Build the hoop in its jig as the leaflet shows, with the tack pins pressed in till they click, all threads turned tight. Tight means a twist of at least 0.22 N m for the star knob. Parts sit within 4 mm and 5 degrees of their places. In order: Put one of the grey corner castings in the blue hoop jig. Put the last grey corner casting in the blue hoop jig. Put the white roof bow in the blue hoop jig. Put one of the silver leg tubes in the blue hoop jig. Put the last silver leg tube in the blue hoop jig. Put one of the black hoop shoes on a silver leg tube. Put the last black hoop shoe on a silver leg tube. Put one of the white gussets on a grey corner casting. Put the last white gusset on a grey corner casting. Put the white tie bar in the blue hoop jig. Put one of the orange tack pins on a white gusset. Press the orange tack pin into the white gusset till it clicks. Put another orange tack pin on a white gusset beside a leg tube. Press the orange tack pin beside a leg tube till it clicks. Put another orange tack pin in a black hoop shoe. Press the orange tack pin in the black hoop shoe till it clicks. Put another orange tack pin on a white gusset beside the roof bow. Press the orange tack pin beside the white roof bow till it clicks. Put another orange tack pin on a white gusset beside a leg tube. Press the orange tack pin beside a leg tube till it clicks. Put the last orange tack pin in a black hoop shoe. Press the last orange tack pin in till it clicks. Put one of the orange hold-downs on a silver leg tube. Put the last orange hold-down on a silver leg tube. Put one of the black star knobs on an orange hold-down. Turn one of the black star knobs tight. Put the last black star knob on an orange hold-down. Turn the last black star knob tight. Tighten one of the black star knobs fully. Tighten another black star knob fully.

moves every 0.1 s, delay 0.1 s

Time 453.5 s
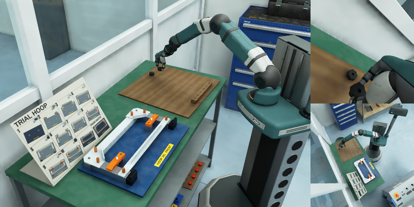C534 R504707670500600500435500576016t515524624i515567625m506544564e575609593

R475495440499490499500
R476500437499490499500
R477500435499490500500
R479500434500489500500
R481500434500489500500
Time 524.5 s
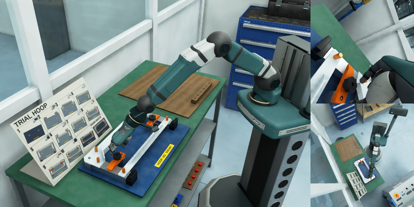C534 R461705473474593525433501426028t515517624i515576626m506543574e558604511

R499500495500499501500
hold
hold
hold
hold
R500507500
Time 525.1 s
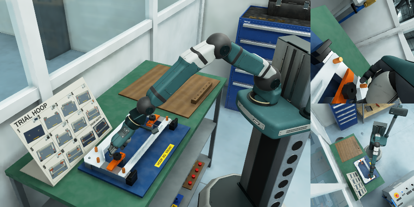C534 R460705472473593524434500425028t515517624i515576626m506543574e558604511

R500514500
R500516500
R500512500
R501507500
hold
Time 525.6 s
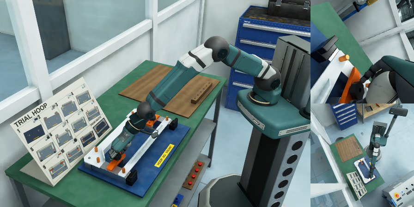C534 R460711472473593524434500425028t515517624i515576626m506543574e556607510

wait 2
Rt500505500i500494500
hold
Ri500494500
Rt500504500i500494500
Ri500499500
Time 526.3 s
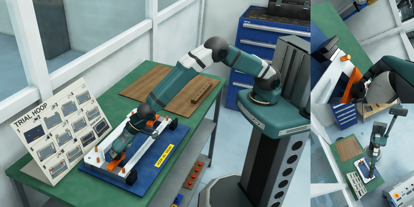C534 R460711472473593524434500425021t515521624i515571626m506543574e556607510

Rt500503500
R500500500t500504500
Rt501504499i501492498
Rt501515496i502480494m500500497
Rt502526491i504470489
Rt503529490i505469488m500500497
Rt503529490m500500497
Rm500500497
Rm500500497
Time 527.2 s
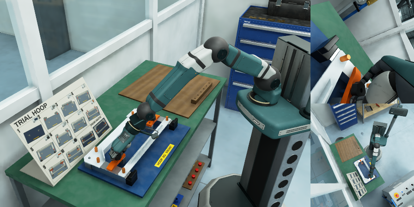C534 R460711472473593524434500425015t515525624i515567625m507543570e556608510

Rm500500497
hold
Rm500500497
hold
R501499499m500500497
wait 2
R499499500496506496500t502528490m500501499
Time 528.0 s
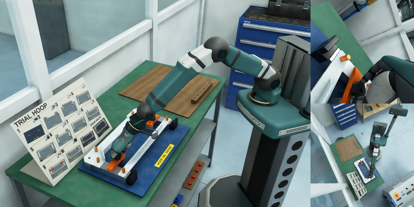C534 R460711471473593524434500425015t515526624i515568625m507544564e556608510

R498498501492512493500
R498498501491515492500
R498498501490515492500
R498498502490516493500
R498498503490516494500t507530490m500501500
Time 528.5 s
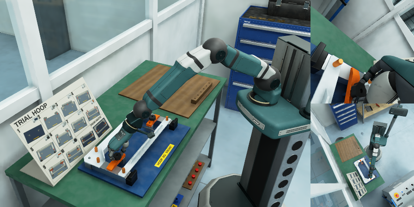C534 R460711471489598515419500442016t510525624i516566625m507544563e555609510

R498498504490516494500
R498498504490516495500t511530489i504472489
R499498504491514496500
R499498504493511497500t515530489
R499499504496506498500
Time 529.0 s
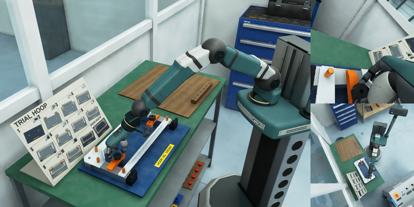C534 R460711471500600499406500466015t505526623i516565625m507545563e554609511

Rt518530490i503473490
hold
Rt519530490
R500499504
Rt519531489i504474489
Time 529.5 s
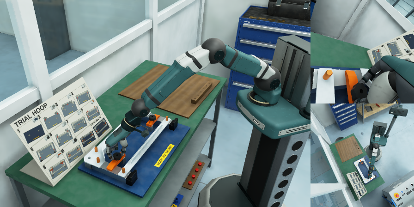C534 R460711471501600498405500467016t507525623i516565625m507545563e554609511

hold
Rt519531488
hold
Rt520531489i504474490
hold
hold
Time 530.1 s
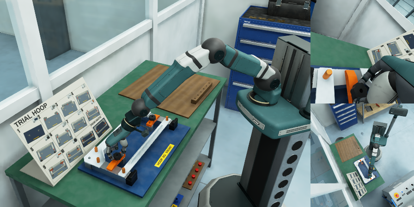C534 R460711471501600498405500467016t509525624i519566625m507545563e554609511

R500499502t519531488i501473489
R500499501
hold
Rt518532488i504474491
R500499503499502499500
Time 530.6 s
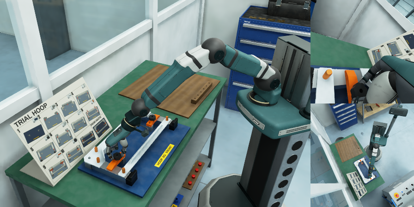C534 R460711471501600498406500467016t511525624i515566625m507545563e554609511

R500499503498504499500
R499500504497505499500
R499500504496506499500
R499500504496506499500
R499500504496506499500
